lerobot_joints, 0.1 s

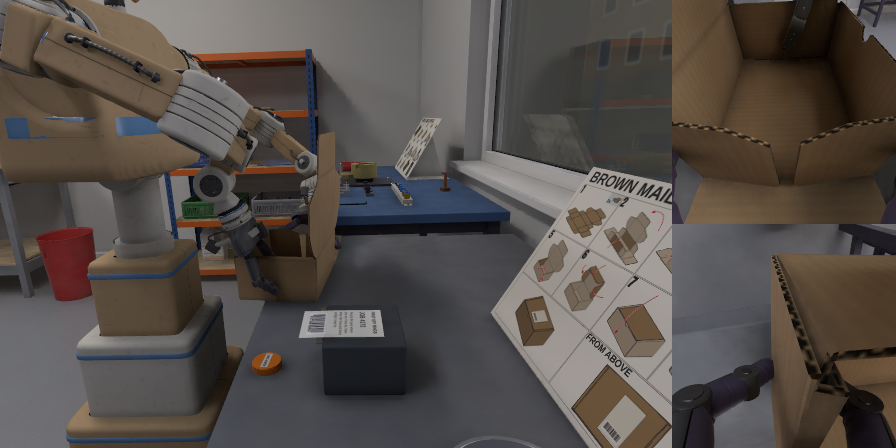R joints 68 19 -107 116 -73 -53 103, 323 -135 34, 39 9 -92, 13 98 15, 4, tips 0 -14 143, 0 7 141. L joints 53 33 -89 71 -33 35 117, 358 76 46, -11 -88 -47, -99 12 0, 126, tips 0 92 136, 0 -89 139. Torso joints 529. Base. Camera 465 -898 364, -2 97 -26, 100 1 -3
{"right_j1.pos": 68.3, "right_j2.pos": 18.8, "right_j3.pos": -107.4, "right_j4.pos": 115.6, "right_j5.pos": -72.6, "right_j6.pos": -53.4, "right_j7.pos": 102.9, "right_grip.pos": 3, "right_thumb_x.pos": 0.0, "right_thumb_y.pos": -13.6, "right_thumb_z.pos": 143.1, "right_index_x.pos": 0.0, "right_index_y.pos": 6.6, "right_index_z.pos": 141.0, "left_j1.pos": 52.8, "left_j2.pos": 33.2, "left_j3.pos": -89.3, "left_j4.pos": 70.8, "left_j5.pos": -32.9, "left_j6.pos": 34.6, "left_j7.pos": 117.0, "left_grip.pos": 100, "left_thumb_x.pos": 0.0, "left_thumb_y.pos": 91.8, "left_thumb_z.pos": 136.0, "left_index_x.pos": 0.0, "left_index_y.pos": -88.8, "left_index_z.pos": 139.0, "t1.pos": 528.9, "forward.pos": 0.0, "left.pos": 0.0, "turn_left.pos": 0.0}

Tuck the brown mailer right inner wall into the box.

{"right_j1.pos": 68.2, "right_j2.pos": 21.1, "right_j3.pos": -106.9, "right_j4.pos": 116.5, "right_j5.pos": -69.4, "right_j6.pos": -53.1, "right_j7.pos": 99.2, "right_grip.pos": 0, "right_thumb_x.pos": 0.0, "right_thumb_y.pos": 8.7, "right_thumb_z.pos": 131.6, "right_index_x.pos": 0.0, "right_index_y.pos": -15.4, "right_index_z.pos": 130.0, "left_j1.pos": 52.8, "left_j2.pos": 33.0, "left_j3.pos": -89.3, "left_j4.pos": 70.6, "left_j5.pos": -32.9, "left_j6.pos": 34.6, "left_j7.pos": 117.1, "left_grip.pos": 100, "left_thumb_x.pos": 0.0, "left_thumb_y.pos": 88.6, "left_thumb_z.pos": 138.2, "left_index_x.pos": 0.0, "left_index_y.pos": -79.9, "left_index_z.pos": 143.9, "t1.pos": 528.9, "forward.pos": 0.0, "left.pos": 0.0, "turn_left.pos": 0.0}
